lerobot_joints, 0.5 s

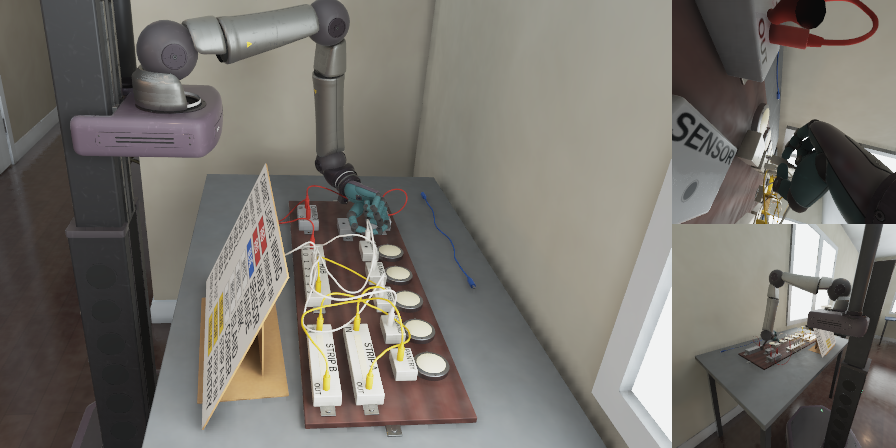R joints -22 82 6 90 87 -76 -77, 490 -18 872, -19 -86 -48, 96 -26 9, 1, tips 18 35 106, 18 56 109, 6 45 64, -10 42 58, -22 41 52. Torso joints 853. Base. Camera 253 -1192 1510, 12 88 -46, 99 -10 6
{"j1.pos": -21.7, "j2.pos": 81.8, "j3.pos": 6.1, "j4.pos": 90.0, "j5.pos": 87.5, "j6.pos": -76.5, "j7.pos": -76.6, "grip.pos": 1, "thumb_x.pos": 18.1, "thumb_y.pos": 34.5, "thumb_z.pos": 106.0, "index_x.pos": 18.4, "index_y.pos": 56.3, "index_z.pos": 108.6, "middle_x.pos": 6.2, "middle_y.pos": 44.7, "middle_z.pos": 64.4, "ring_x.pos": -10.1, "ring_y.pos": 42.4, "ring_z.pos": 57.6, "little_x.pos": -21.9, "little_y.pos": 41.4, "little_z.pos": 52.2, "t1.pos": 853.2, "forward.pos": 0.0, "left.pos": 0.0, "turn_left.pos": 0.0}

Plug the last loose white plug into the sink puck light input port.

{"j1.pos": -20.7, "j2.pos": 82.0, "j3.pos": 6.7, "j4.pos": 89.4, "j5.pos": 87.5, "j6.pos": -74.9, "j7.pos": -79.0, "grip.pos": 0, "thumb_x.pos": 18.2, "thumb_y.pos": 37.5, "thumb_z.pos": 104.2, "index_x.pos": 18.5, "index_y.pos": 53.1, "index_z.pos": 107.1, "middle_x.pos": 6.2, "middle_y.pos": 44.8, "middle_z.pos": 64.9, "ring_x.pos": -10.3, "ring_y.pos": 43.0, "ring_z.pos": 57.2, "little_x.pos": -20.9, "little_y.pos": 40.7, "little_z.pos": 53.1, "t1.pos": 853.2, "forward.pos": 0.0, "left.pos": 0.0, "turn_left.pos": 0.0}
